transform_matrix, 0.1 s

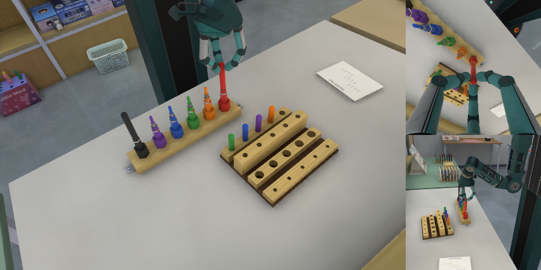R 327 -100 171, 0 0 -100, -13 99 0, 15, tips 0 -16 152, 14 8 152, -13 8 152. Camera 746 -411 546, -56 31 -77, 59 80 -11
matrix: -0.991 -0.131 -0.003 0.327 -0.131 0.991 0.004 -0.100 0.003 0.004 -1.000 0.171; gripper: 0.015; thumb: 0.000 -0.016 0.152; index: 0.014 0.008 0.152; middle: -0.013 0.008 0.152

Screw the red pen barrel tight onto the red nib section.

matrix: -0.852 -0.523 -0.004 0.327 -0.523 0.852 0.003 -0.101 0.002 0.004 -1.000 0.171; gripper: 0.017; thumb: 0.000 -0.017 0.151; index: 0.015 0.009 0.152; middle: -0.015 0.008 0.151
